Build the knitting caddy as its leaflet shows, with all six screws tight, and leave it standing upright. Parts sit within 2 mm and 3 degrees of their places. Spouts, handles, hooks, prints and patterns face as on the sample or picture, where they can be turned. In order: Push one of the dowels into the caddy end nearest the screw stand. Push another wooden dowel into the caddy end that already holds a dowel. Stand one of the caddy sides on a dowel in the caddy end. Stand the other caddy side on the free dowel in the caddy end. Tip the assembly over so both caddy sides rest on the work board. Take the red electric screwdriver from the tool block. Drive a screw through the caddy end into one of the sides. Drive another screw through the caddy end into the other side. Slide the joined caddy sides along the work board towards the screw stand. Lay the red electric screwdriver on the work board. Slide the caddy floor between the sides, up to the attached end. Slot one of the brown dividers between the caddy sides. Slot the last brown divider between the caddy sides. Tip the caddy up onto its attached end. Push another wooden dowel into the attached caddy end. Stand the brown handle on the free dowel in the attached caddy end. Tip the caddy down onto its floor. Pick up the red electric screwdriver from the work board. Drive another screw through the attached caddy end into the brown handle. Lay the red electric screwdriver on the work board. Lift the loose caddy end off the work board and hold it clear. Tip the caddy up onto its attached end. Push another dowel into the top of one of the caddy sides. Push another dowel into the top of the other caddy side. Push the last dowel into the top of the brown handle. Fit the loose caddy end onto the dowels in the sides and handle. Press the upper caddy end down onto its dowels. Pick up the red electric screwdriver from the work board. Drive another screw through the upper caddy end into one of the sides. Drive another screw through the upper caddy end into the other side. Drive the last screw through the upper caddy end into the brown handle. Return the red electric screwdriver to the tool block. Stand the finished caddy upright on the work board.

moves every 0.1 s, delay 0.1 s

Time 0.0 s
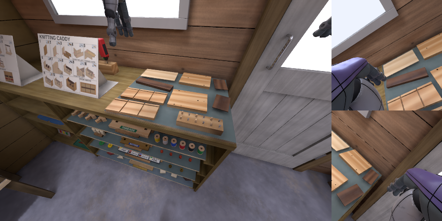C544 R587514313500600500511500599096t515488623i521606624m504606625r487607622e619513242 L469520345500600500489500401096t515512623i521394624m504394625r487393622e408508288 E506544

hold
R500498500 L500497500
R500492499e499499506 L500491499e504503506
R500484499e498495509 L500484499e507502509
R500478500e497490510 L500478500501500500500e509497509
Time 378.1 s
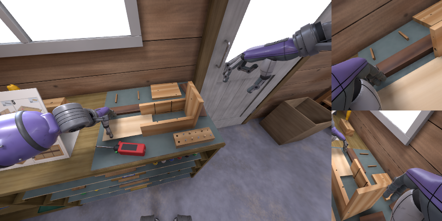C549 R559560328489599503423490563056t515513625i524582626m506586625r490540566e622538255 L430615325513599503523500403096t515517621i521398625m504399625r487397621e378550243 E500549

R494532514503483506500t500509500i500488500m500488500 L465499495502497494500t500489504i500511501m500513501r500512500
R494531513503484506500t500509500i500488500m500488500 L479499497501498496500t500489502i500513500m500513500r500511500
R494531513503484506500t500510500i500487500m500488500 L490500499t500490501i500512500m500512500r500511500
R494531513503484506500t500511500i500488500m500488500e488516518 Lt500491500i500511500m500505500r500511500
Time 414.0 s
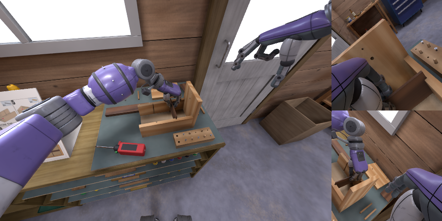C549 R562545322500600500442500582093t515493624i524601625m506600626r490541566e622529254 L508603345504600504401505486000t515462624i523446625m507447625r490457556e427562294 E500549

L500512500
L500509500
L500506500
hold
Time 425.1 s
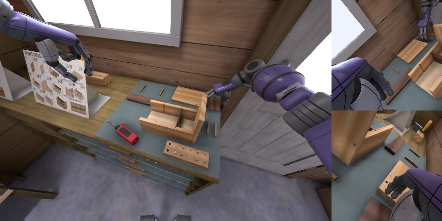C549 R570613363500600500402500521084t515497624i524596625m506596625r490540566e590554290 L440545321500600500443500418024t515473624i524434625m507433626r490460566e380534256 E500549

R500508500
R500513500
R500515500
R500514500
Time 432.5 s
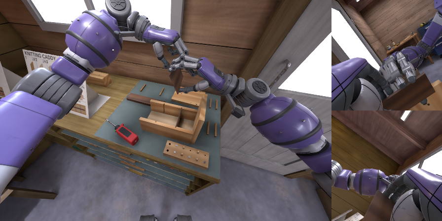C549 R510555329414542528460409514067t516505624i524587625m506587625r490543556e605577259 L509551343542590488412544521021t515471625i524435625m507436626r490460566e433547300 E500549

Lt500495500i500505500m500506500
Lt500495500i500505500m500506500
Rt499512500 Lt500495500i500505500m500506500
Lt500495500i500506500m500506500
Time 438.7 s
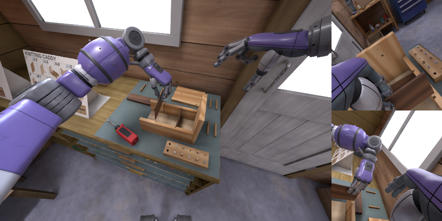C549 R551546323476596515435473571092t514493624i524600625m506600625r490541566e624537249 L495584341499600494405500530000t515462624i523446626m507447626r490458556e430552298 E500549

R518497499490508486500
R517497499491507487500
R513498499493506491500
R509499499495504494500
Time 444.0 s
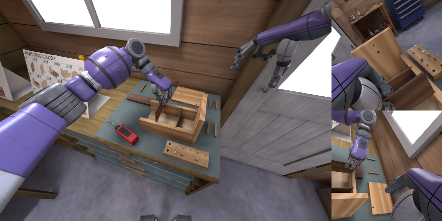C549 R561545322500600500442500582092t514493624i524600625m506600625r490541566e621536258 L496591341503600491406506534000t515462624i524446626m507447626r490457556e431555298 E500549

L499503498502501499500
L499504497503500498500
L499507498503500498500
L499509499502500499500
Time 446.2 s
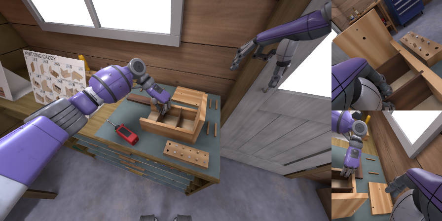C549 R561545322500600500442500582092t514493624i524600625m506600625r490541566e621536258 L496607340506600496406507535001t515462624i524446625m506447626r490457556e430564294 E500549

Lt500502500i500498500m500498500
Lt500502500i500497500m500497500
Lt500505500i500495500m500493500r500501502
Lt500510500i500490500m500488500r500501505
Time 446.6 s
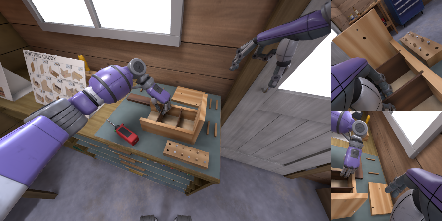C549 R561545322500600500442500582092t514493624i524600625m506600625r490541566e621536258 L495607340506600496406507535006t515465624i524443625m507444626r490457556e430564294 E500549

Lt500507500r500503507
Lm500494499r500502507
Lt500501500
Lr500500503
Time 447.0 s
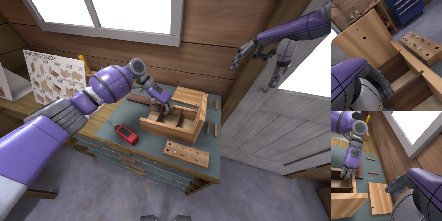C549 R561545322500600500442500582092t514493624i524600625m506600625r490541566e621536258 L495607340506600496406507535023t515472624i524434625m507433625r490460564e430564294 E500549

hold
hold
L500499500
L500495500
L500490500
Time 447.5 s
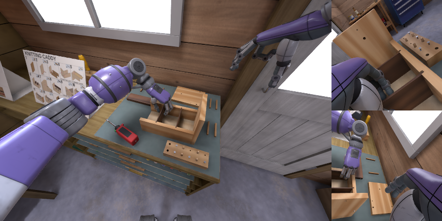C549 R561545322500600500442500582092t514493624i524600625m506600625r490541566e621536258 L496606340506600496406507535024t515473624i524434625m507433625r490460566e430563294 E500549

L500486500
L500486500
L500491500
hold
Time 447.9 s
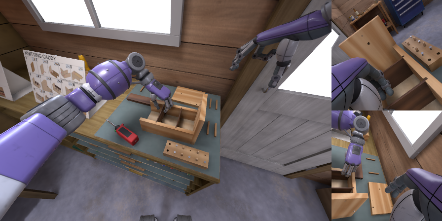C549 R561545322500600500442500582092t514493624i524600625m506600625r490541566e621536258 L495601340506600496406507535024t515473624i524434625m507433625r490460566e429561295 E500549

hold
hold
hold
L500492500e497493502
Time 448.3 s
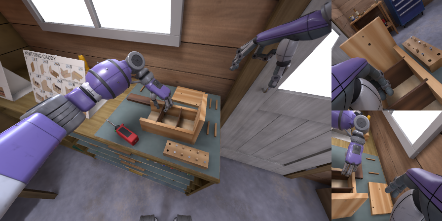C549 R561545322500600500442500582092t514493624i524600625m506600625r490541566e621536258 L495601340506600496406507535024t515473624i524434625m507433625r490460566e429561295 E500549

L500483500
L500479500
L500481500
L500489500
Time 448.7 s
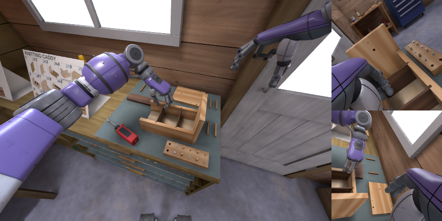C549 R561545322500600500442500582092t514493624i524600625m506600625r490541566e621535258 L496593340506600496406507535024t515473624i524434625m507433625r490460566e428557296 E500549

L500496500
hold
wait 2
B499504498
B498510493
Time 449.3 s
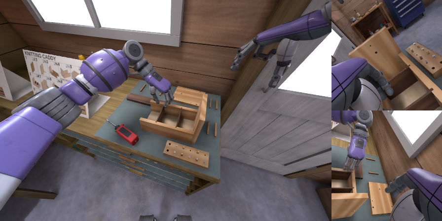C549 R561545322500600500442500582092t514493624i524600625m506600625r490541566e620535258 L496592340506600496406507535024t515473624i524434625m507433625r490460566e428557296 E500549

B498517488
B497523485
B496528482
B495531480
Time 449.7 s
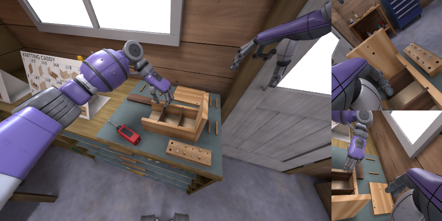C549 R561545322500600500442500582092t514493624i524600625m506600625r490541566e619535257 L495592340506600496406507535024t515473624i524434625m507433625r490460566e427557297 E500549

B495534477
B495535477
B495534478
B495530480
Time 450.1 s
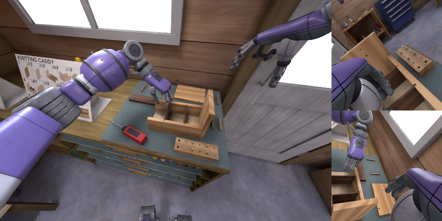C549 R561545322500600500442500582092t514493624i524600625m506600625r490541566e619536257 L496592340506600496406507535024t515473624i524434625m507433625r490460566e427557297 E500549

B496526482
B497521485
B498515490
B499508495
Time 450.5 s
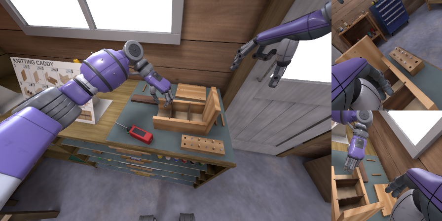C549 R561545322500600500442500582092t514493624i524600625m506600625r490541566e620536258 L496592340506600496406507535024t515473624i524434625m507433625r490460566e428557297 E500549

B499504497
B497506495
B495513491
B493521485
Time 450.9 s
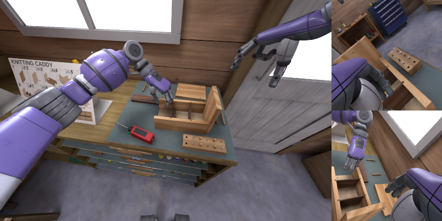C549 R561545322500600500442500582092t514493624i524600625m506600625r490541566e619535257 L495592340505600496406506535024t515473624i524434625m507433625r490460566e427557296 E500549

B492527481
B490531478
B489534476
B489535475
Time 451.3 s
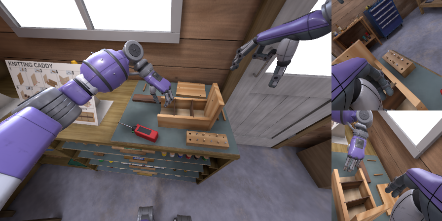C549 R561545322500600500442500582092t514493624i524600625m506600625r490541566e619535256 L495592340506600496406507535024t515473624i524434625m507433625r490460566e427557296 E500549

B489534476
B490531478
B492526481
B494521485
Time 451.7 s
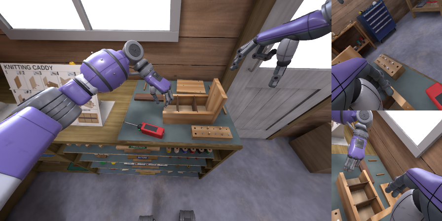C549 R561545322500600500442500582092t514493624i524600625m506600625r490541566e620536257 L496592340506600496406507535024t515473624i524434625m507433625r490460566e428557297 E500549

B495515489
B497508494
hold
hold
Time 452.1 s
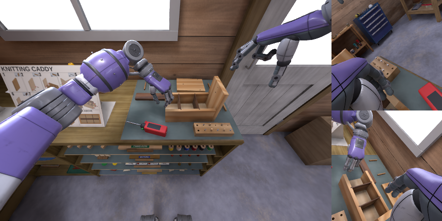C549 R561545322500600500442500582092t514493624i524600625m506600625r490541566e621536258 L496592340506600496406507535024t515473624i524434625m507433625r490460566e429557297 E500549

hold
hold
hold
hold
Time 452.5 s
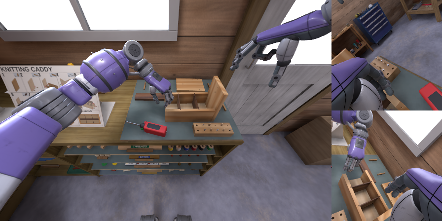C549 R561545322500600500442500582092t514493624i524600625m506600625r490541566e621535258 L496592340506600496406507535024t515473624i524434625m507433625r490460566e428557296 E500549

hold
R495504502500502500500t501503500i500496500m500497500 L496497499500497500500
R488510503500504500500t501509500i500491500m500491500 L491492497500494500500
R479517506500506500500t500512500i500488500m500488500 L484487494500490501500
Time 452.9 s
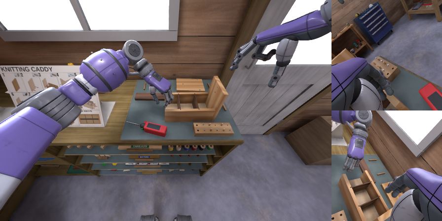C549 R559546322500600500444500583088t515495624i524598625m506599625r490541566e620536259 L494591340506600496405506532024t515473624i524434625m507433625r490460566e425557295 E500549

R472524509500508500500t500511500i500488500m500488500 L478482492500486501500
R466529511500510500500t500511500i500488500m500488500 L474479492500483501500
R463531512500512500500t500512500i500488500m500488500 L472477491499481501500
R462531512500512500500t500511500i500489500m500488500 L473477491499481500500
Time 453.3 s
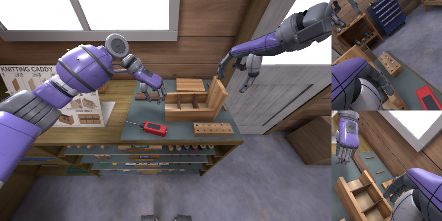C549 R547557326500600500455501589059t515509625i524582625m506583625r490541566e614541269 L485583337505600498401505511024t515473624i524434625m507433625r490460566e411555289 E500549

R462531511501512500500t500509500i500495500m500495500 L473477491500482500500
R462532511501512500500t500502500i500496500m500496500 L472477490500482501500
R462533512500512500500t500503500 L472477490499481501500
R461533512500512500500t500501500 L472477491499481501500e474484479
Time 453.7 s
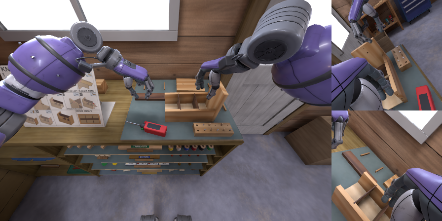C549 R531570331500600500472500596041t515518625i524574625m506575625r490541566e602549282 L473573332504600499402504483024t515473624i524434625m507433625r490460566e399550280 E500549

R462532512501512500500t500507499i500496499m500496499r500500498 L473477491500482501500e476483479
R463532511501511500500t500501500i500499500m500499500r500500501e464516521 L473476491500482501500e478484478
R465532511500511500500i500501500 L473477491500482501500
R472532509500509500500t500498500 L473477491500481501500
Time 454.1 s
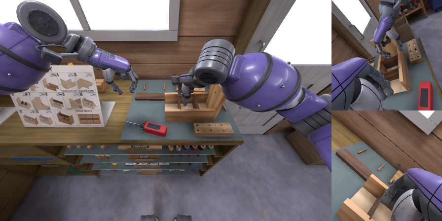C549 R515584336500600500489500599035t515522624i524571625m506572625r490541565e586557291 L461563329503600500410503457024t515473624i524434625m507433625r490460566e389543271 E500549

R479533506500506500500 L472477491499481501500
R488525504501504501500 L473477491499482501500
R495518502 L474477491500482501500
R499509500 L474478491500482501500
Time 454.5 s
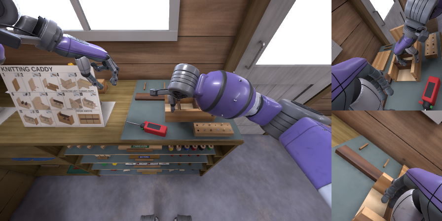C549 R507596338500600500498500600038t515520624i524573625m506573625r490541567e579563292 L450553325502600500425501433024t515473624i524434625m507433625r490460566e383538261 E500549

L476479492500484501500
L482486494499489501500
L488491496499492501500
L495495498
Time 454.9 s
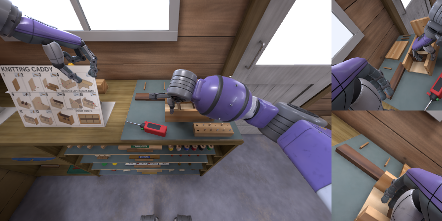C549 R507598338500600500498500600038t515520624i524573625m506573625r490541567e579564292 L440546321500600500441500419024t515473624i524434625m507433625r490460566e380534256 E500549

hold
hold
hold
R500504500
R500508500
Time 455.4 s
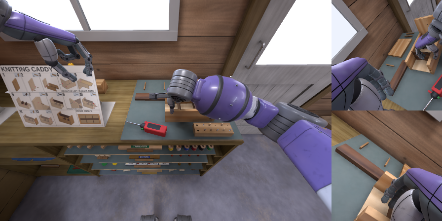C549 R507598338500600500498500600038t515520624i524573625m506573625r490541567e579564292 L440545321500600500443500418024t515473624i524434625m507433625r490460566e380534256 E500549

R500514500
R500519500e501505497
R500522500
R500521500
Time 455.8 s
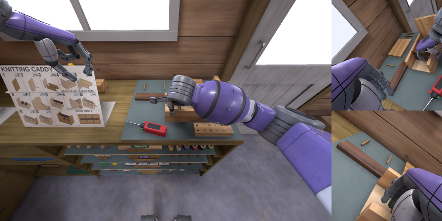C549 R507604338500600500498500600038t515520624i524573625m506573625r490541567e580566290 L440545321500600500443500418024t515473624i524434625m507433625r490460566e380534256 E500549

R500516500
R500511500
R500505500
hold
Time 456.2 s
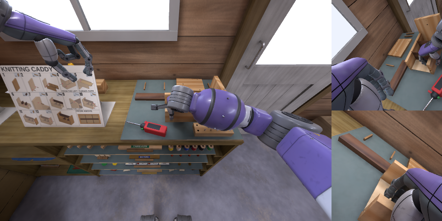C549 R507611338500600500497500600038t515520624i524573625m506573625r490541566e579569289 L440545321500600500443500418024t515473624i524434625m507433625r490460566e380534256 E500549

hold
Rt500505500i500495500m500495500
hold
Rt500505500i500495500m501495500
Rt500504500i500495500m501495500
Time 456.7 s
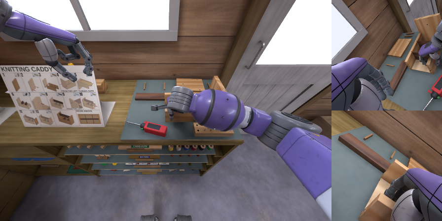C549 R507611338500600500497500600029t515524624i524569625m506568625r490541566e579569289 L440545321500600500443500418024t515473624i524434625m507433625r490460566e380534256 E500549

Rt500504500i500495500m500495500
Ri500495500m500495500
Rt500504500i500495500m500495500
Rt500504500i500495500m500495500
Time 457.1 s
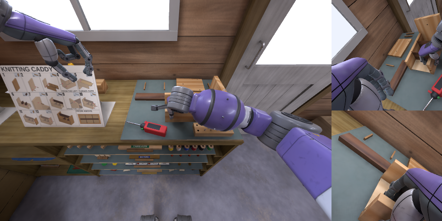C549 R507611338500600500497500600020t515528624i524563625m506563625r490541566e579569289 L440545321500600500443500418024t515473624i524434625m507433625r490460566e380534256 E500549

Rt500504500i500495500m500495500
Rt500504500i500499500m500500499
Rt499500500i500499500m500498499
Rt501513496i498493498m499492497r500500498
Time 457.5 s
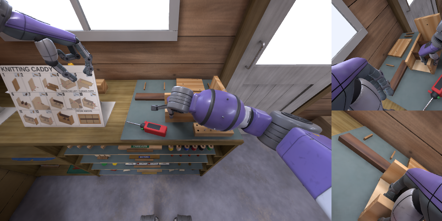C549 R507611338500600500498500600014t515531625i524560626m507561625r490541566e580569289 L440545321500600500443500418024t515473624i524434625m507433625r490460566e380534256 E500549

Rt503526489i497485494m499485493r500500497
Rt505536483i497481492m499481491
Ri497482492r500500497
Rm497482491r500500497
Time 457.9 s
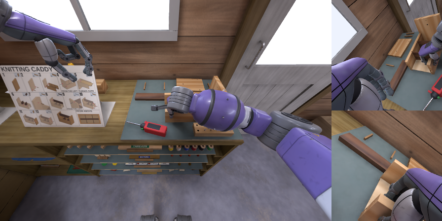C549 R507611338500600500498500600010t516533624i525558625m510558625r490541564e580569289 L440545321500600500443500418024t515473624i524434625m507433625r490460566e380534256 E500549

Rt503535483
Rr500500497
hold
hold
Rr500501497
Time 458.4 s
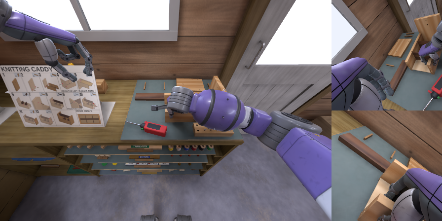C549 R507611338500600500498500600009t516534624i523558625m509558625r490541559e580569289 L440545321500600500443500418024t515473624i524434625m507433625r490460566e380534256 E500549

hold
hold
Rr500501499
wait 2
R496500500
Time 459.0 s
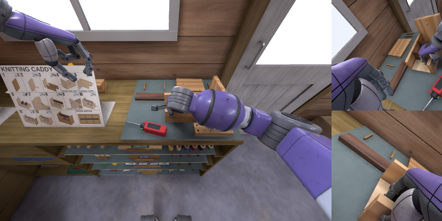C549 R507611338500600500497500600010t516534624i523558625m509558625r490543556e580569289 L440545321500600500443500418024t515473624i524434625m507433625r490460566e380534256 E500549

R492500501
R486500501
R481500500
R477500500500499500500
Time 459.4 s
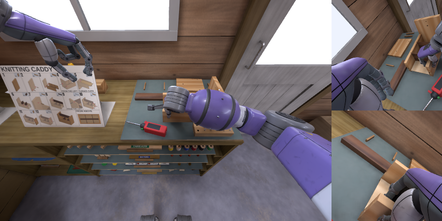C549 R501611338500600500498500600009t516533624i523558625m509558625r490543556e575569291 L440545321500600500443500418024t515473624i524434625m507433625r490460566e380534256 E500549

R476500501
R476500501e478499508
R476500500e478498507
R475500500500499500500e478499506
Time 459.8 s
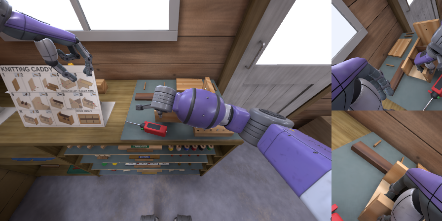C549 R491611339500600500497500600009t517533624i523558625m509558625r490543556e565569294 L440545321500600500443500418024t515473624i524434625m507433625r490460566e380534256 E500549

R475500501
R476500501
R476500501
R476500501
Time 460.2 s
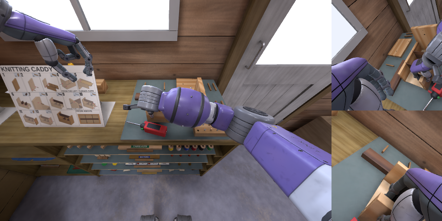C549 R481611339500600500496500600009t517533624i523558625m509557625r490543556e555570295 L440545321500600500443500418024t515473624i524434625m507433625r490460566e380534256 E500549

R476500500500499500500
R476500500
R476500501
R477500501e479495501
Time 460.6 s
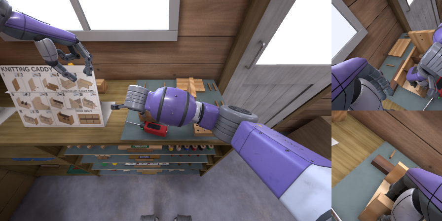C549 R471611339500600500496500600009t517533624i523558625m509557625r490543556e545569296 L440545321500600500443500418024t515473624i524434625m507433625r490460566e380534256 E500549

R479500500e482495501
R485500500
R491500500
R496500501
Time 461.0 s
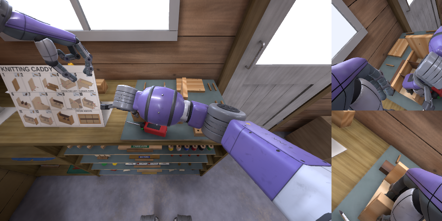C549 R464611339500600500496500600009t517533624i523558625m509557625r490543556e539568296 L440545321500600500443500418024t515473624i524434625m507433625r490460566e380534256 E500549

Rt502535482i498483493r500501499
hold
hold
Ri496485494m496483491
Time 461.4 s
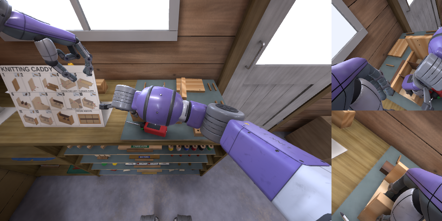C549 R464611339500600500496500600009t518533624i526558625m509557625r490543555e539568296 L440545321500600500443500418024t515473624i524434625m507433625r490460566e380534256 E500549

R499500500500499500500
R500500500500498500500
R500500500500496500500
R500500501500494500500
R501500501500494500500
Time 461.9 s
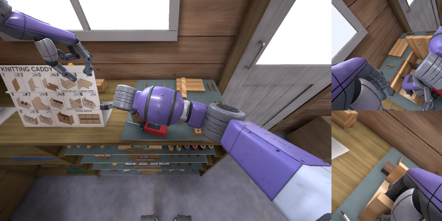C549 R464611339500600500491500600009t519533624i525559626m508557625r490543555e540568296 L440545321500600500443500418024t515473624i524434625m507433625r490460566e380534256 E500549

R501500501
R500500501500500500500t499535483i496483493m497484491
R500500501500504500500
R500500501500505500500
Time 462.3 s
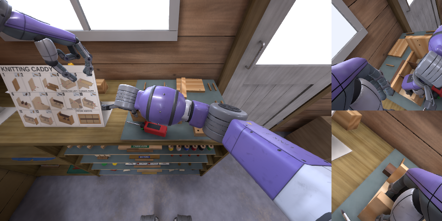C549 R464611340500600500491500600009t519533624i526559625m510556625r490543555e540568296 L440545321500600500443500418024t515473624i524434625m507433625r490460566e380534256 E500549

R500500500500504500500
R500500500500503500500
hold
Rt499535483i495485494m495483491
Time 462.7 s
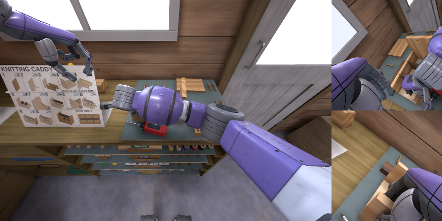C549 R464611340500600500496500600009t519533624i525559625m510557625r490543555e539568296 L440545321500600500443500418024t515473624i524434625m507433625r490460566e380534256 E500549

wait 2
R501500500500499500500i497484493
R501500500500497500500
R501500501500495500500
R501500501500493500500
